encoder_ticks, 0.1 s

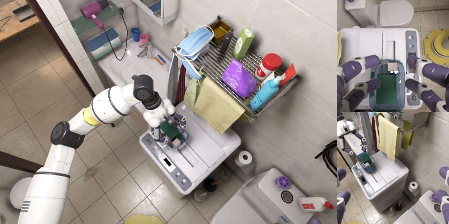R joints 105 68 -33 124 107 -99 125, 479 -400 1492, 72 37 -59, 48 -88 3, 202, tips 29 -117 235, 29 116 235, -29 116 235, -29 -116 235. L joints 88 22 -58 77 -78 101 -148, 751 66 1183, -10 -45 -89, -89 44 -12, 60, tips 29 43 235, 29 -43 235, -29 -42 234, -29 42 234. Torso joints 623. Camera 410 -55 2219, 39 16 -91, 41 -91 1
3244,2826,1677,3457,3263,918,3474,202,29,-117,235,29,116,235,-29,116,235,-29,-116,235,3055,2298,1391,2925,1158,3201,366,60,29,43,235,29,-43,235,-29,-42,234,-29,42,234,623

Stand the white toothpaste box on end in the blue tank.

3245,2825,1676,3457,3263,917,3474,202,29,-117,235,29,116,235,-29,116,235,-29,-116,235,3059,2297,1392,2918,1162,3209,364,60,29,43,235,29,-43,235,-29,-42,235,-29,42,234,623
